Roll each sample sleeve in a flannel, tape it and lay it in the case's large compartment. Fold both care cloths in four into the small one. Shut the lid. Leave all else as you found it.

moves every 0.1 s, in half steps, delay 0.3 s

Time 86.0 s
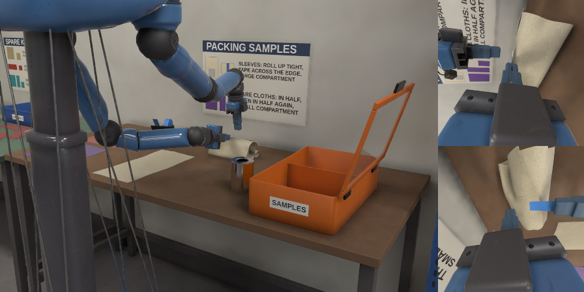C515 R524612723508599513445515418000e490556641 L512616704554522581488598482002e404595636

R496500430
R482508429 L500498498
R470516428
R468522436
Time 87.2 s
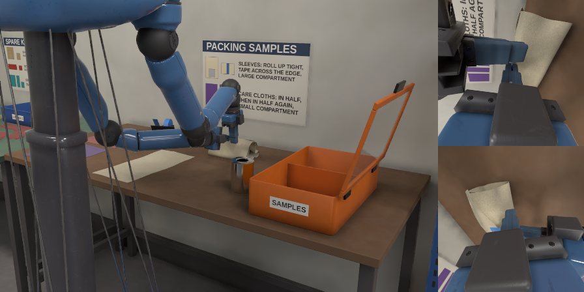C515 R520620695508599513445515418000e483584617 L512617704553522582487598482002e404595636

R502514502 L500494496
R500504502 L496504496498500502500
L493508490498500502500
L491510487498500502500
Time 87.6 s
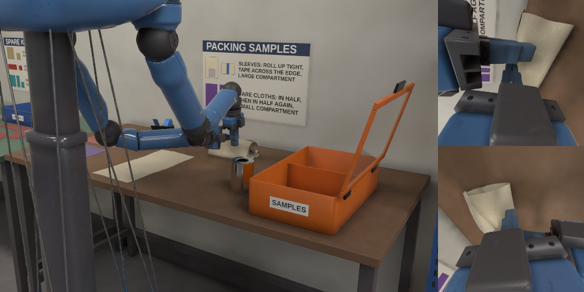C515 R520623696508599512445514418000e483583618 L513616704554522581488598482002e404595636

L491510489
L493512490498500500500
L495512490498500500500
L495512492498500502500
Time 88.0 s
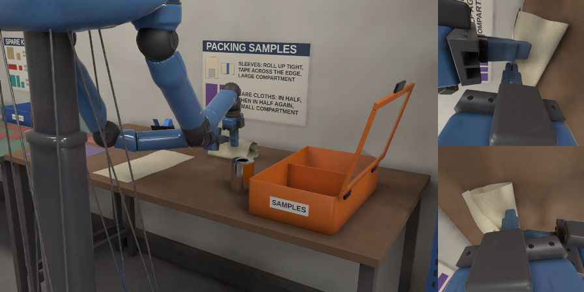C515 R520623696508599513445515418000e483583618 L511618702554524581487597480002e403596635

L495514492
L495514492498500502500
L496514494496500502500
L496514496496500502500
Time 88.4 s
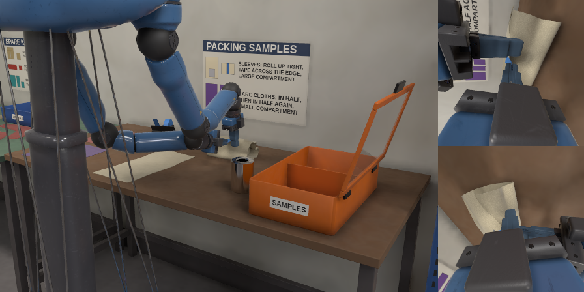C515 R520623696508599513445515418000e483583618 L510620700553525581486597479002e401596634

L496514496496500504500
L498508498
L500502500
hold
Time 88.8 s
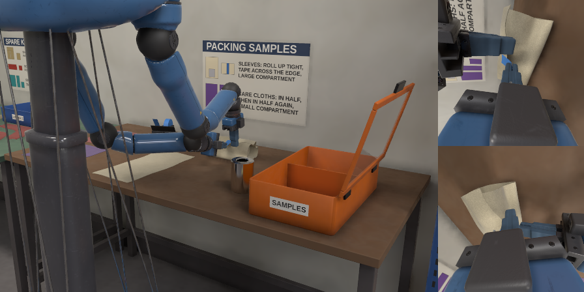C515 R520623696508599513445515418000e483583618 L509624699553528580485596476002e401597634

hold
R519480485
R538462470502498498500
R553464459504488494500
R561474454505478490500
